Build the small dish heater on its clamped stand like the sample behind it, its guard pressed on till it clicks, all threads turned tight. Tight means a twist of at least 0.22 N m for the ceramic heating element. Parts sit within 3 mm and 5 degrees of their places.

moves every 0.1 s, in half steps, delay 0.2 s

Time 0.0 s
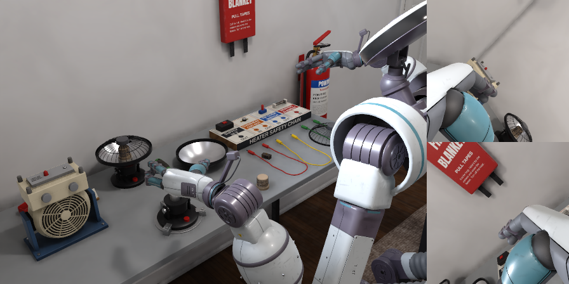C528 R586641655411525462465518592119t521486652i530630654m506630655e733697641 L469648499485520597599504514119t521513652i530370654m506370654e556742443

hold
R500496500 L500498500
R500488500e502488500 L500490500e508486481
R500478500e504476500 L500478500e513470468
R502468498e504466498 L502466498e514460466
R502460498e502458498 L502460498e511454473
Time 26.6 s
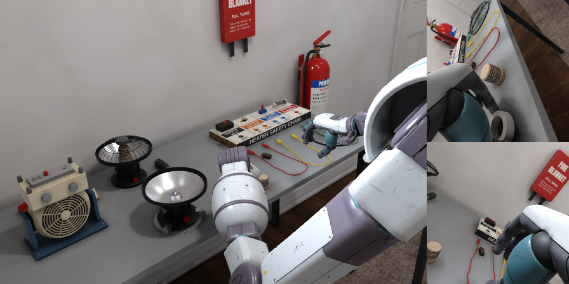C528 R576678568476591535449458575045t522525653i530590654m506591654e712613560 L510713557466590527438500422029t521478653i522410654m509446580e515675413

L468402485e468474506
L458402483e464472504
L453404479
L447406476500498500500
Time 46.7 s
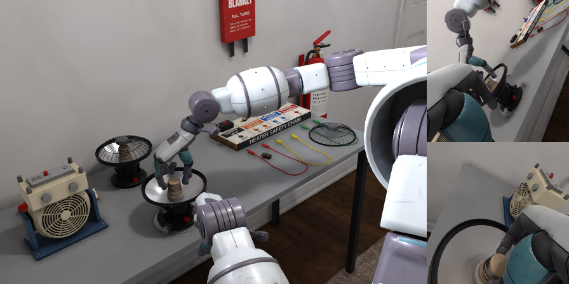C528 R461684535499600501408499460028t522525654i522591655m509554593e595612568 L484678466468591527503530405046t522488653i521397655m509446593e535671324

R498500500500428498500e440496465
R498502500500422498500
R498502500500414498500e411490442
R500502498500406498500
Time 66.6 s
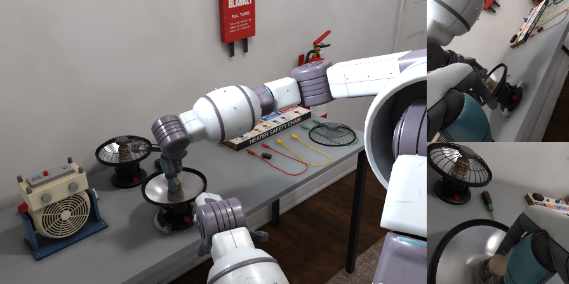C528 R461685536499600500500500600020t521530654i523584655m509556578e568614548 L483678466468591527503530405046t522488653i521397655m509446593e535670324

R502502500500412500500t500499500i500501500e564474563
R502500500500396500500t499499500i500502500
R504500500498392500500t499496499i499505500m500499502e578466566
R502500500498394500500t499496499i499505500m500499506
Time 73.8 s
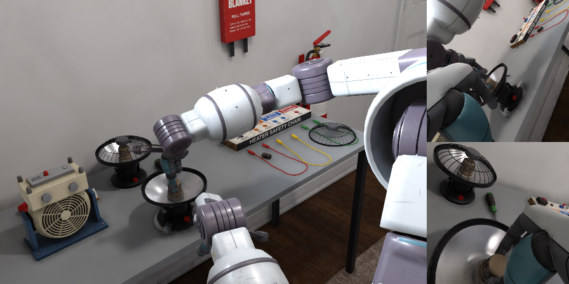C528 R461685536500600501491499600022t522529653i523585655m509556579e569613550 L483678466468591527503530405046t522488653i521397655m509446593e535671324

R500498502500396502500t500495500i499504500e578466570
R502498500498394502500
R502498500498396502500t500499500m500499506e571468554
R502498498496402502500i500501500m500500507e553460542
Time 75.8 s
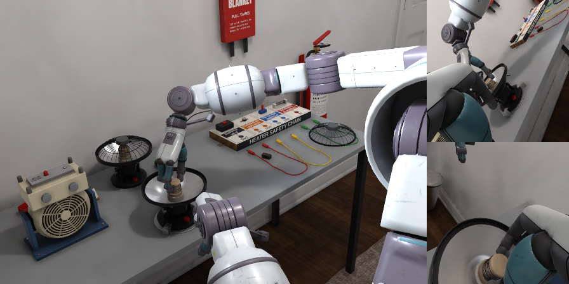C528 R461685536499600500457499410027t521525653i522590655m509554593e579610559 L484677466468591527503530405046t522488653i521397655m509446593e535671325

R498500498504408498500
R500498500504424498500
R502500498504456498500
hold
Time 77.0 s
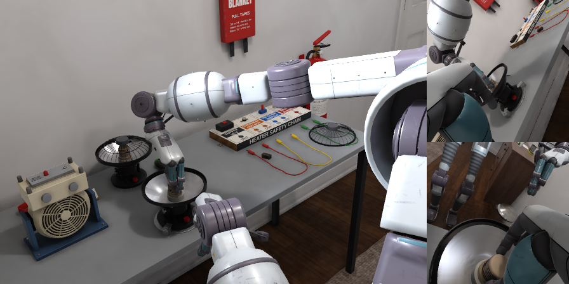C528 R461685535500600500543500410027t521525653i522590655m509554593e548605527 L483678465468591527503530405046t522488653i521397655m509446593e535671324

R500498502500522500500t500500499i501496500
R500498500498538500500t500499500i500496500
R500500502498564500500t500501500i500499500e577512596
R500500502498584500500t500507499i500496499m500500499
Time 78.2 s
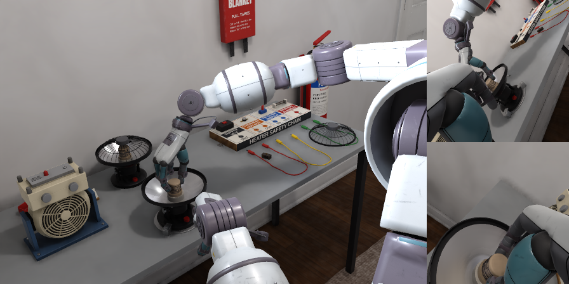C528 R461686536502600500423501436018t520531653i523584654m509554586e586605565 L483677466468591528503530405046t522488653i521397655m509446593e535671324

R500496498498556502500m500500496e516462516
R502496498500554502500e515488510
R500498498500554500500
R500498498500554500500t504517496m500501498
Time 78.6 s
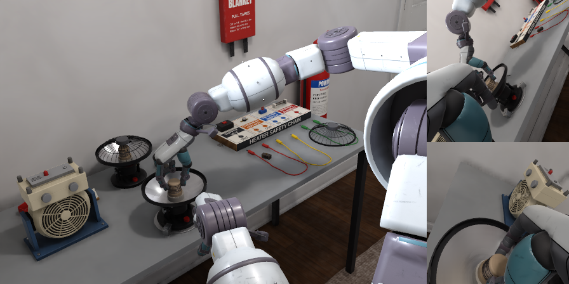C528 R461686536501600499404501472018t520531653i523584654m509554581e591597570 L483678466468591527503530405046t522488653i521397655m509446593e535671325

R500498498500558500500
R500498498500566500500
R500498498502572500500
R500498498502584500500e469528477
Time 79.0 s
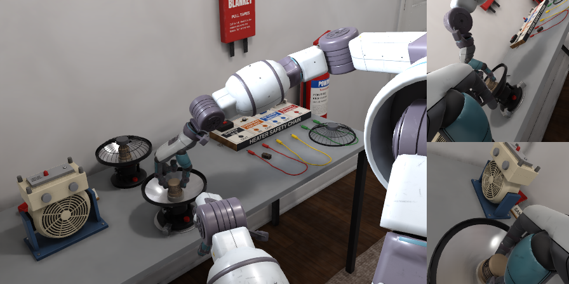C528 R461686536501600499401501512018t520531653i523584654m509555579e592598570 L483678466468591527503530405046t522488653i521397655m509446593e535671325

R500498498502596500500
R500500498502606500500e434528451
R500500498502608498500
R500500500502610496500e415528427
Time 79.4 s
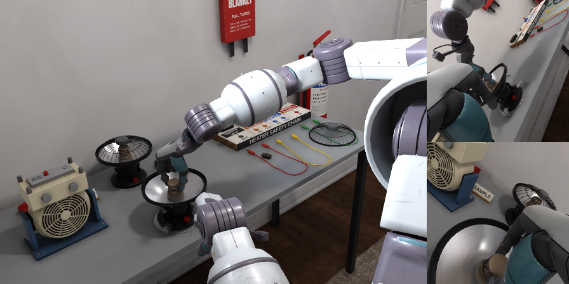C528 R461686536499600498426501567018t521531653i523584654m509555579e587604566 L484678466468591527503530405046t522488653i521397655m509446593e535671325

R500500500502610496500
R500500498504582496500
R500500498504540496500
R502500500502512498500
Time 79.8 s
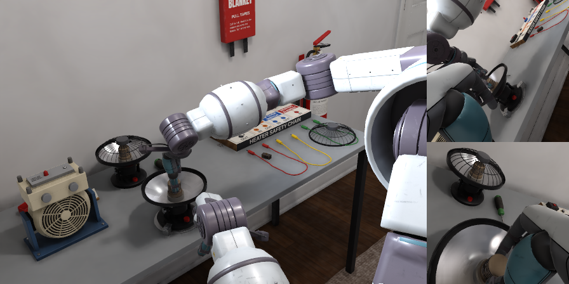C528 R461685536498600498493501600018t521531653i523584654m509555579e572611553 L484678466468591527503530405046t522488653i521397654m509446593e535671325

R502500500
hold
hold
hold
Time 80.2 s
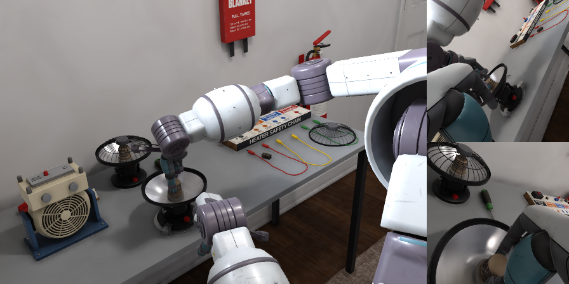C528 R461685536499600500503500600018t521531653i523583654m509555579e568613549 L484677466468591527503530405046t522488653i521397655m509446593e535671324

hold
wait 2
R502500502500498498500t502512497i501488497
R502500502502492498500t501504499i501497499
R500500502502480500500t499500500i500501500e510488515
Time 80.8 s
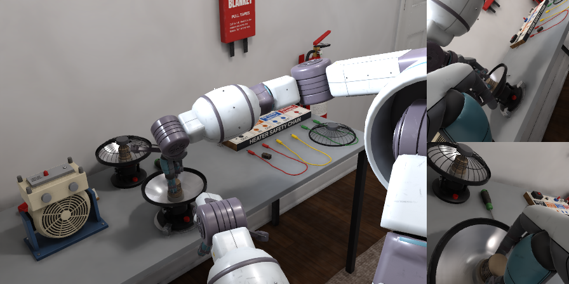C528 R461685536499600500503500600018t521531653i523583654m509555579e568613548 L484678466468591527503530405046t522488653i521397655m509446593e535671324

R500500500500466500500t499500500
R500500502500438500500t499499500i500501500
R500502502500414500500e566472563
R502498502500398502500t500497500i500503500
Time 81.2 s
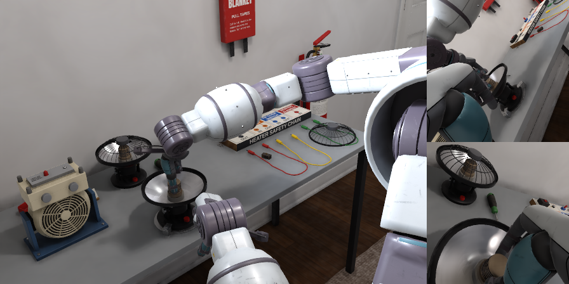C528 R461685536500600501493499600021t522529653i523585654m509555579e570611551 L483678465468591527503530405046t522488653i521397655m509446593e535670324

R500496500498394502500t499496500i499504500e578466566
R502498500498394502500t500496500
R500496500498398502500t500498500m500499506e560464546
R500498500496412502500i500501500m500500507e538452532
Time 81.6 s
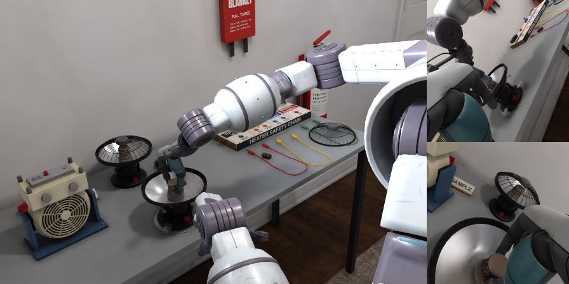C528 R461686536501600501430500572025t521527653i522588655m509555579e583605563 L484678466468591528503530405046t522488653i521397655m509446593e535670324

R498496498496426502500m500501509
R500498498496434502500m499500507
R500500500498438500500m499499506e503476506
R498498504498444500500m500499504
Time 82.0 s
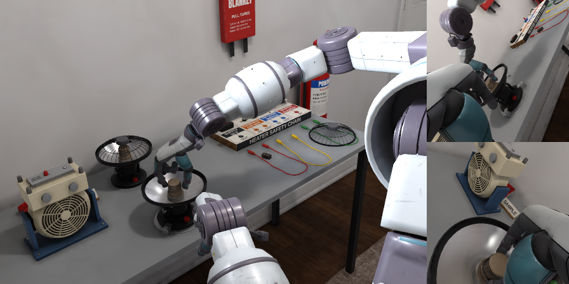C528 R461686536501600501402500522027t521525653i522590655m509555585e591596570 L484677466468591527503530405046t522488653i521397655m509446593e535670324

R496496502498448502500
R500502500498450500500m500500502
R500500500498448500500
R498498500498442500500e494566483
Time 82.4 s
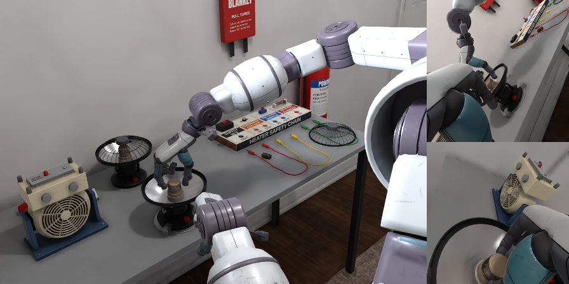C528 R461685536500600501403500475027t521525653i522591655m509554592e591594570 L484677466468591527503530405046t522488653i521397655m509446593e535670324

R500500500500438500500e487586471
R502504500500436500500
R500500504500430500500
R500500500500418500500
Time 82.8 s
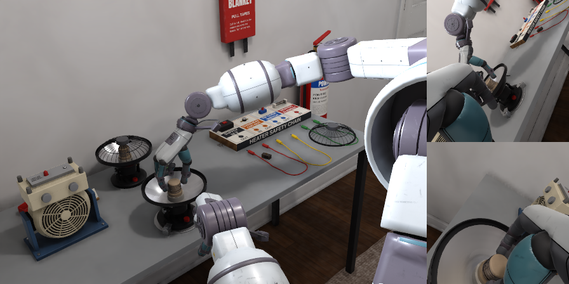C528 R461686535500600500420500439027t521525653i522591655m508554593e589606567 L484678466468591527503530405046t522488653i521397655m509446593e535671324

R500504498502408500500
R498502498504400500500e381484411
R498502498504398498500
R498500498504406498500
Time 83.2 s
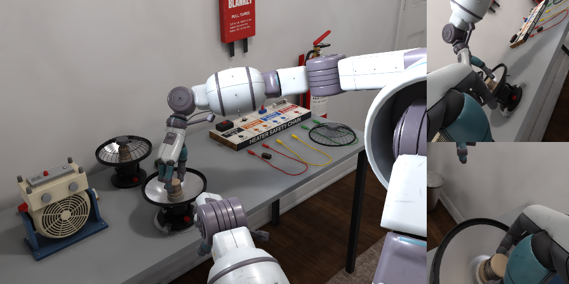C528 R462685536498600499465499406027t521525653i522591655m508554593e577612557 L484677466468591527503530405046t522488653i521397655m509446593e535671325

R502504498504414496500
R502500500506438495500
R500494500506470497500
hold
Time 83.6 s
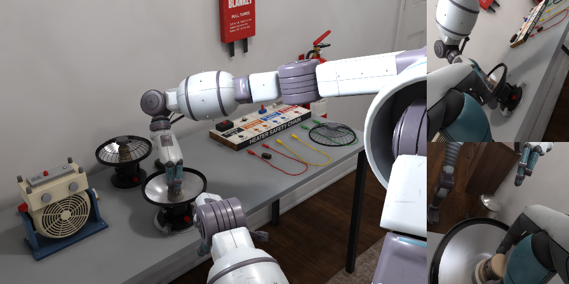C528 R462686536498600498531498405027t521525653i522591655m508554593e553608534 L483678466468591527503530405046t522488653i521397655m509446593e535671325

hold
R500500502502500498500
hold
Rt500502500i500498500
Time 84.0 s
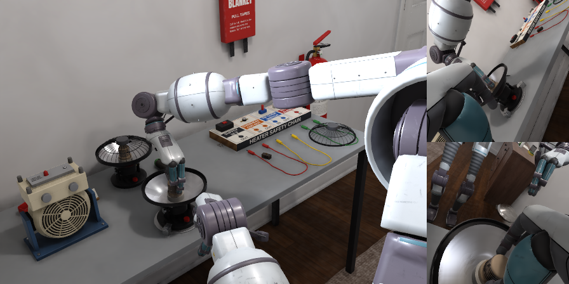C528 R462685536499600499543500410027t521525653i522591655m508554593e548606527 L484678466468591527503530405046t522488653i521397655m509446593e535670324

R500498500t500505500i500496500
R500498500502500498500i500496500
R500498500502504498500t500504500i500496500
R498500498502510500500t500499500i501496500
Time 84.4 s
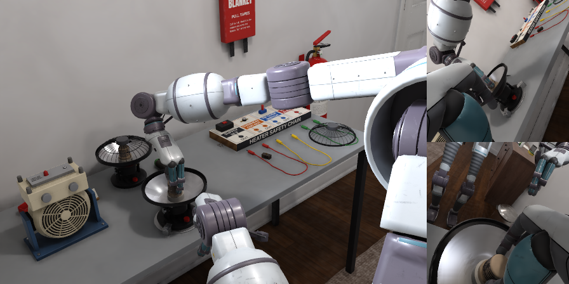C528 R461685535500600500543500410026t521526653i522590655m508554593e547606526 L483678465468591527503530405046t522488653i521397655m509446593e535670324

R498500498500522500500i501496500
R500500500500540500500t500502500i500499500e553510575
R500500502498566500500t501510498i501493498m500500497
R502498504498588502500t501517497i501487497m500499496
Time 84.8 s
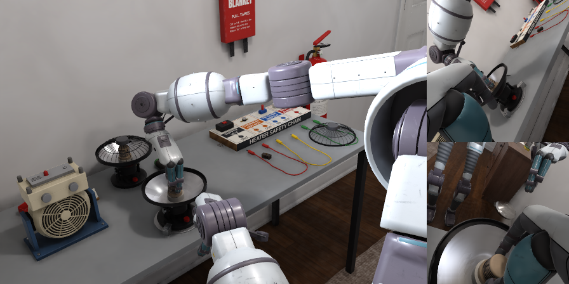C528 R461685535501600501539501408022t522528653i523585655m508554593e549606529 L483678465468591527503530405046t522488653i521397655m509446593e535670324

R502498504498600502500t502519496i502483496e626524619
R502496502496602502500i502484496m500500496
R500494500496596502500t503517496i503481495m500500496e606498585
R500496500496588504500m500500496e591480572
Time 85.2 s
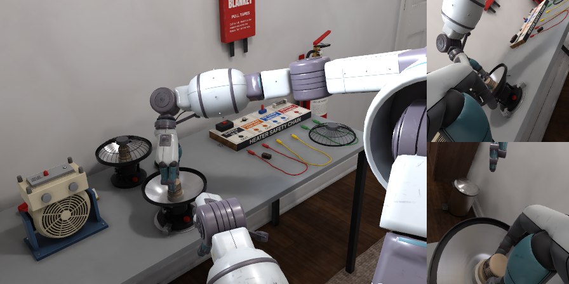C528 R461686535502600502481502402018t520531653i523584654m508553590e569610551 L483678466468591527503530405046t522488653i521397655m509446593e535671324

R500496500498580504500m500500496
R502494500498570504500
R502494500498562502500m500500496
R500496498498558502500e523458524
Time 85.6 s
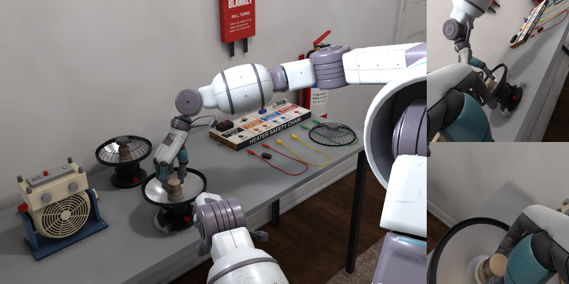C528 R461686535502600500427502432017t521531653i523584655m509554585e586607565 L483677466468591528503530405046t522488653i521397655m509446593e535671324

R500494498498556502500m500501497e510442519
R500496498500554502500
R500496498500552500500
R502496498500552500500m500501498e498482502
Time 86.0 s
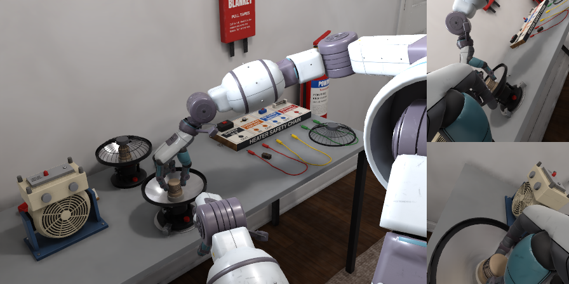C528 R461686536501600499405501468018t520531653i523584655m509554581e591599570 L483678466468591527503530405046t522488653i521397655m509446593e535671325

R502496498500556500500
R500496498502564500500
R500496498502570502500
R500496498502580500500e474526481
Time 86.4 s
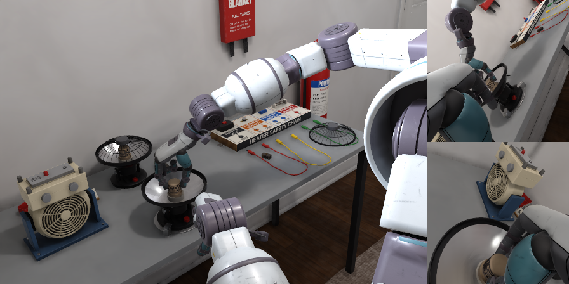C528 R461686536501600499400501500018t520531653i523584655m509555579e591595570 L483678466468591527503530405046t522488653i521397655m509446593e535670324

R500498498500594500500
R500498498502606500500i502482495e436528453
R500498498502610498500
R500498498502610498500e415526429
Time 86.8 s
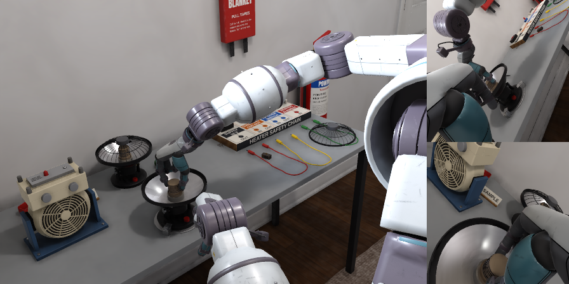C528 R461686536500600498419501558018t521531653i523584655m509555578e586601567 L484678466468591527503530405046t522488653i521397655m509446593e535671325

R500500498502610496500
R500498498504586496500
R500498498504544496500
hold
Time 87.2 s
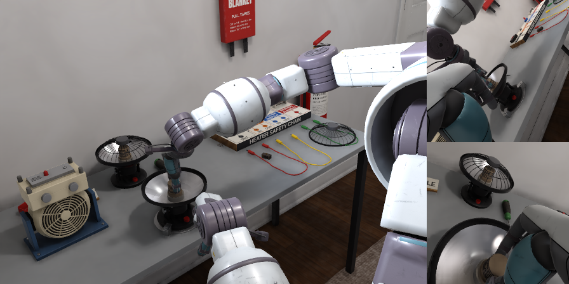C528 R461686536498600498483502598019t521531653i523583654m509555578e572608554 L483677466468591527503530405046t522488653i521397655m509446593e535670325

R500498500502502500500
hold
hold
R500498500500498498500t501509498i501491498
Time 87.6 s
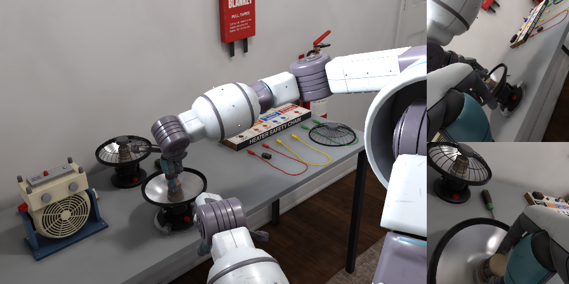C528 R461686536499600500502500600018t521531653i523583654m509555578e567610549 L484678466468591527503530405046t522488653i521397655m509446593e535670324

R500498500500494498500t500499500i500499500
R500498500500482498500i500501500e508486515
R500498500502464500500
R500498500500438500500t500499500i500501500
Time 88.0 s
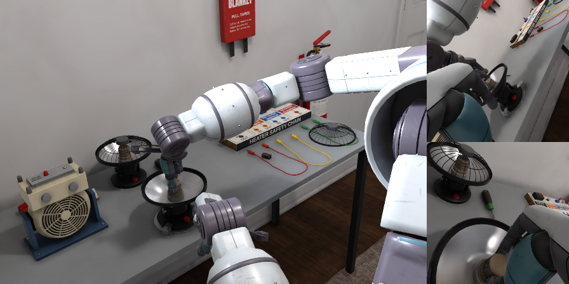C528 R461685536500600500501500600019t521531653i523584655m509555578e567610549 L483678466468591527503530405046t522488653i521397655m509446593e535670324

R502498500500414500500e563472561
R502498500500398502500t500496500i500504500
R502498500498392502500t500496500e578466564
R502500500498394502500t500497500m500500502
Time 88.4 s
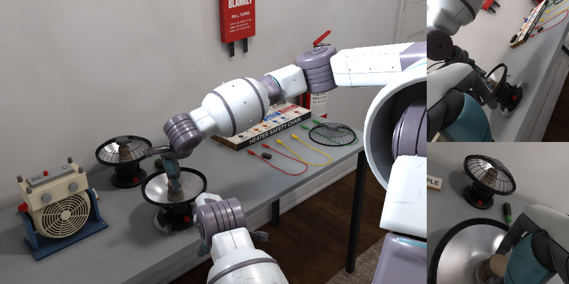C528 R461685536501600501461500592022t521529653i522586655m509555578e574605557 L483678465468591527503530405046t522488653i521397655m509446593e535671324

R498496500498400502500m500499507e557464544
R500502498496412502500e536456530
R498498500496426502500m500500507
R500496502496436502500m500500507
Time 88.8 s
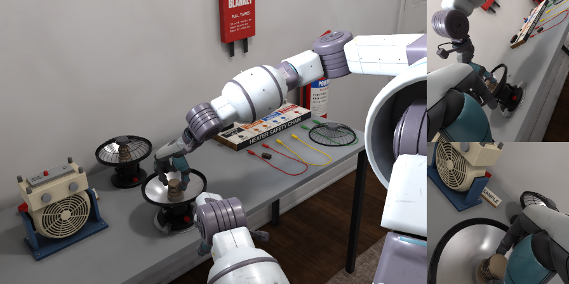C528 R461686535501600502409500542027t521525653i522590655m509555581e587598568 L484678466468591527503530405046t522488653i521397655m509446593e535671324

R502500500498440500500m500500507e503474506
R500498502498444500500
R496496502498448500500
R498502502498450500500m500500501
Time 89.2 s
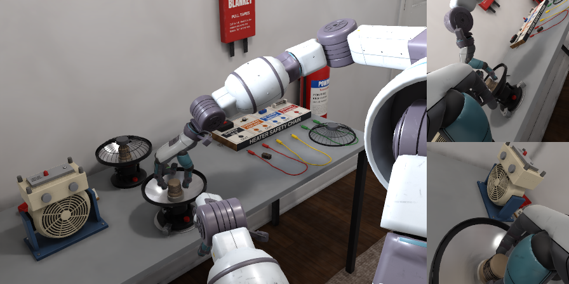C528 R462686535500600501400500494027t521525653i522590655m509554590e590591571 L484678466468591527503530405046t522488653i521397655m509446593e535671324

R498500500498450500500e503554492
R500500500498444500500e502582484
R502500500500440500500e493588475 L500500500
R502504502500436500500
